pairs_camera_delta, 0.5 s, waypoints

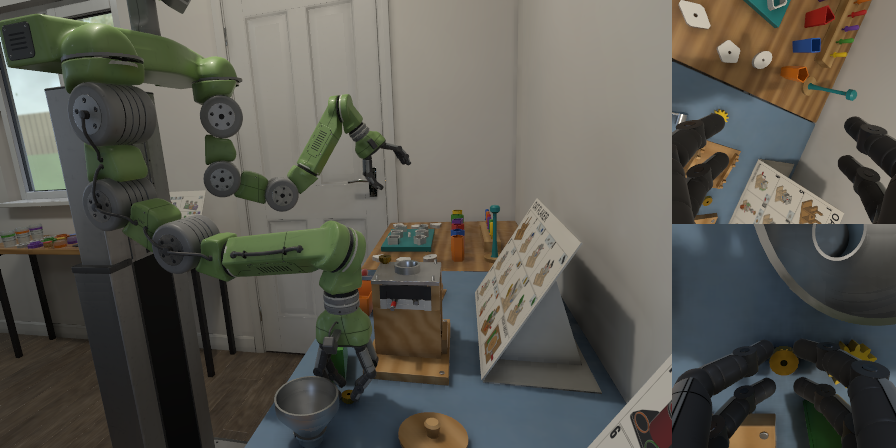R 21 285 731, 7 97 22, -97 2 25, 15, tips 18 -15 147, 18 16 147, -18 16 147, -18 -15 147. L 173 -159 1303, 63 72 29, 74 -67 4, 98, tips 19 57 147, 18 -57 147, -18 -57 147, -18 57 147. Base. Camera 466, -8 -97 -21

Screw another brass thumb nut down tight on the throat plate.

R: position x=+1 y=+13 z=+3 rotation rx=-0.1 ry=+0.1 rz=-0.2 grip=-15 thumb thumb_x=+0 thumb_y=+10 thumb_z=+0 index index_x=+0 index_y=-10 index_z=+0 middle middle_x=+0 middle_y=-11 middle_z=+0 ring ring_x=+0 ring_y=+11 ring_z=+0 | L: position x=+0 y=+0 z=+0 grip=+1 thumb thumb_x=+0 thumb_y=+0 thumb_z=+0 index index_x=+0 index_y=+0 index_z=+0 middle middle_x=+0 middle_y=+0 middle_z=+0 ring ring_x=+0 ring_y=+0 ring_z=+0
